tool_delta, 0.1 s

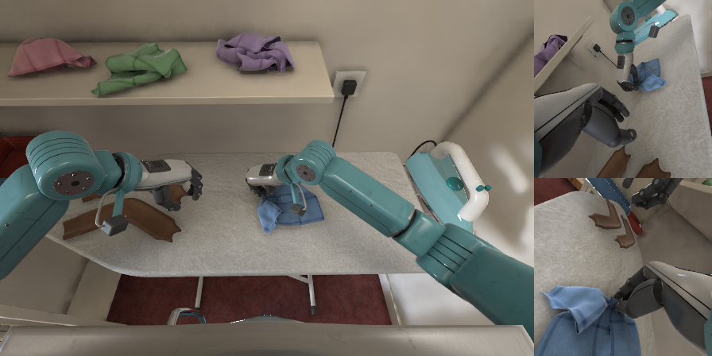R -13 544 342, 0 99 15, -94 -5 35, 0, tips 14 38 124, 21 51 125, 4 51 125. L -173 434 254, 0 100 0, -71 0 -70, 26, tips 15 -26 124, 21 -67 125, 4 -67 125. Base. Head 0 54. Camera 1457, 0 81 58, 100 0 0

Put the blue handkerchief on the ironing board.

R500500499500500500507t501491500i500514500m500515500 L500500500500500500501t500500500i500500500m500499500
